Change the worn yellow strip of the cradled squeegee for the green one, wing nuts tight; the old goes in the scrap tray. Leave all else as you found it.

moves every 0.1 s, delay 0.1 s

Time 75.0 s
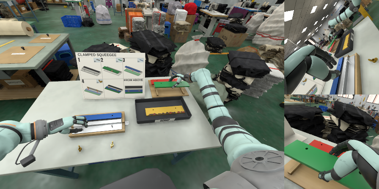C548 R559620388444583492487500599050t513507604i518570605m503570605e593599296 L444607297533591525428541444014t513474604i518447605m504447605e382593210

R499497498
hold
hold
hold
R501498487
R503498475
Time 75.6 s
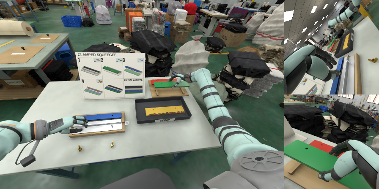C548 R558620387444583492487500599050t513507604i518570605m503570605e593599296 L444607297533591525428541444014t513474604i518447605m504447605e382593210

R504498470
R504498472500500501500e510511478
R502498482
hold
hold
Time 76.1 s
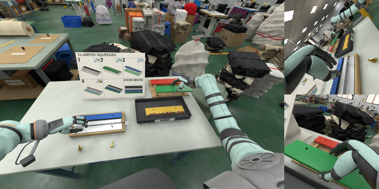C548 R560620375444582493487500599050t513507604i518570605m503570605e599604285 L444607297533591525428541444014t513474604i518447605m504447605e382593210

hold
B500501500
B499508500
B497522500
B496538499
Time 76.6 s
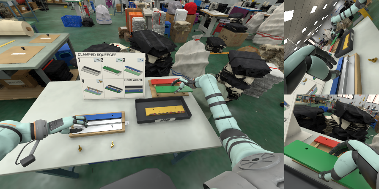C548 R559620375443582492487500599050t513507604i518570605m503570605e598604284 L443607296532591525428541444014t513474604i518447605m504447605e381593209

B495549499
B494554500
B494553500
B495547499
B496536499
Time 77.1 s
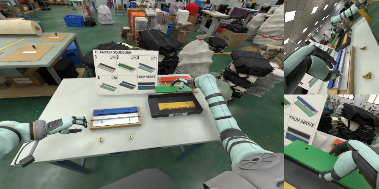C548 R560619375444583493487500599050t513507604i518570605m503570605e601604286 L444607297533591525428542444014t513474604i518447605m504447605e384593210

B498521500
hold
hold
hold
hold
